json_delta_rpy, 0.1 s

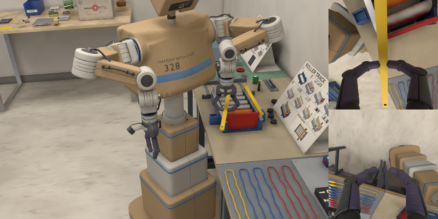R 342 -328 185, 0 0 -100, -98 18 0, 27, tips 0 -22 146, 0 21 147. L 231 137 142, 0 0 -100, 73 68 0, 12, tips 0 15 129, 0 -14 130. Base. Camera 1291 -841 995, -74 45 -50, 54 84 -5

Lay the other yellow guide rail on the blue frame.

{"right": {"position": {"x": 0.9, "y": -1.2, "z": -0.7}}, "left": {"position": {"x": 1.1, "y": -1.2, "z": -0.1}, "grip": 0.00}, "base": {"forward": -3.7, "left": 2.1, "turn_left": 0.6}}
